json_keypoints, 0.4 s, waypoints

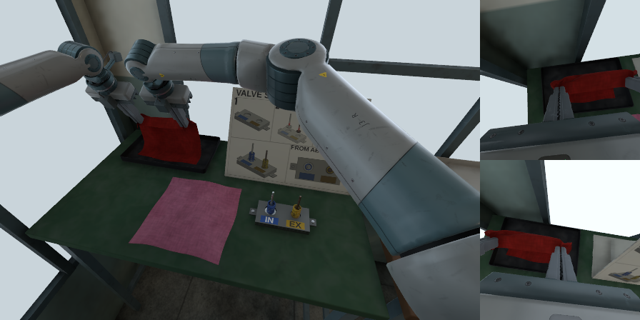R 794 28 160, 42 -19 -89, -41 -91 0, 3. L 866 185 154, 42 -19 -89, -41 -91 0, 2. Base. Head -13 41. Camera 139 -18 533, 74 -17 -65, -23 -97 0
{"right": {"points": [743.1, 50.5, 266.1, 798.2, 37.8, 159.6, 788.9, 17.2, 159.7]}, "left": {"points": [815.4, 207.4, 260.5, 861.1, 174.5, 153.9, 870.3, 194.9, 154.0]}, "base": [0.0, 0.0, 0.000], "head": [-0.228, 0.708]}

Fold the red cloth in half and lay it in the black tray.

{"right": {"points": [760.6, 43.4, 207.6, 820.2, 29.5, 103.7, 810.2, 7.3, 103.7]}, "left": {"points": [831.8, 199.6, 201.6, 882.2, 165.9, 97.6, 890.6, 184.5, 97.6]}, "base": [0.0, 0.0, -0.001]}
